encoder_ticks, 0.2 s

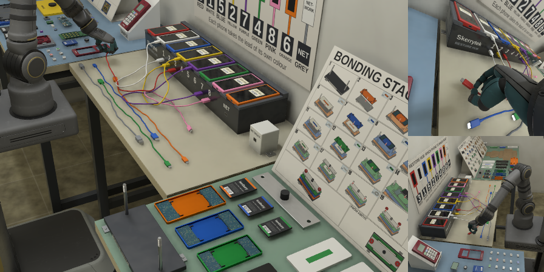R joints -27 6 19 125 -51 49 127, 387 203 37, 10 19 -98, 74 -67 -5, 0, tips 15 34 90, 16 47 91, 6 37 57. Torso joints 473. Base. Camera -143 -1522 802, 41 74 -54, 88 -47 2
1742,2115,2269,3473,1473,2606,3493,0,15,34,90,16,47,91,6,37,57,473,0,0,2048

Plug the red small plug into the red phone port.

1744,2111,2268,3476,1475,2602,3490,0,16,40,87,17,40,88,6,37,56,474,0,16,2048
